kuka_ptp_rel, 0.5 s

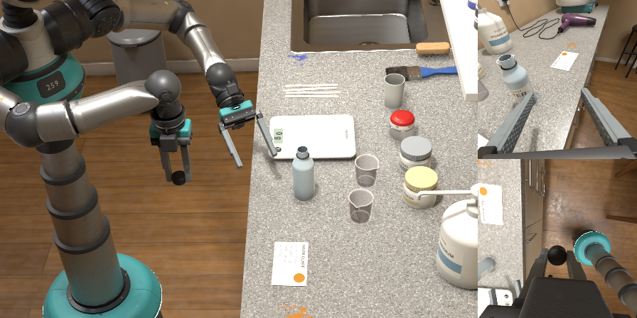R joints 92 2 -82 65 -92 99 -71, 460 63 206, 1 0 -100, -72 -70 -1, 30. L joints -22 60 5 118 -130 25 7, 443 292 101, 84 -28 -47, -32 -95 -2, 78. Torso joints 346. Camera 1538 -603 1333, -60 46 -66, 66 75 -8

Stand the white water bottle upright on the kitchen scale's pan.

R: PTP_REL {A1 0.18, A2 0.40, A3 -0.39, A4 0.48, A5 0.64, A6 -0.46, A7 -54.72}
R: GRIP(0.4)
L: PTP_REL {A1 5.01, A2 0.00, A3 -1.79, A4 -10.69, A5 0.38, A6 -3.85, A7 0.86}
